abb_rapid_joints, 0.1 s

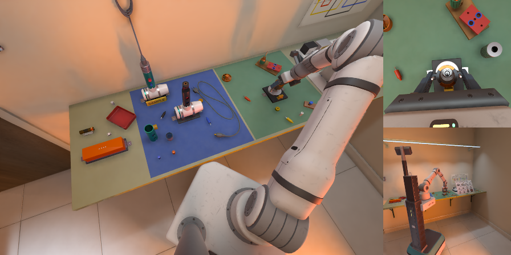R joints 1 52 84 28 34 -71, 734 45 68, 23 25 -94, 74 -67 0, 69. Torso joints 528. Base. Head 28 63. Camera -20 179 739, 40 21 -89, 47 -88 0
MoveAbsJ [1.1,51.5,84.2,27.6,33.9,-70.6], vmax, fine, tool0;
g_MoveTo 69.5;
Set_torso [527.7];
Set_base [0.0,0.0,0.0];
Set_head [27.8,63.0];

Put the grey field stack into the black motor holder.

MoveAbsJ [1.1,52.0,84.4,28.1,33.3,-71.1], vmax, fine, tool0;
g_MoveTo 59.5;
Set_base [-0.1,0.0,0.0];
